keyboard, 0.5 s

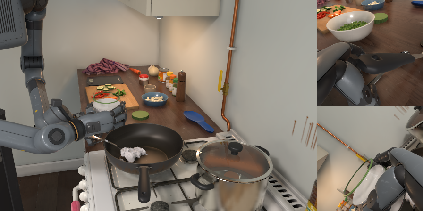R -148 389 872, 10 -1 99, 99 0 -10, 83, tips 16 -9 122, 28 92 125, 6 90 125, -17 91 122. L -238 647 1086, 47 88 -8, -15 0 -99, 18, tips 17 -22 108, 26 -69 109, 6 -44 75, -13 -41 67. Camera 627, 1 40 92, 100 -3 0

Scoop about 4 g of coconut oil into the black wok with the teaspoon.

R> x15 L> a2 w26 e2 j1 thumb -1 0 0
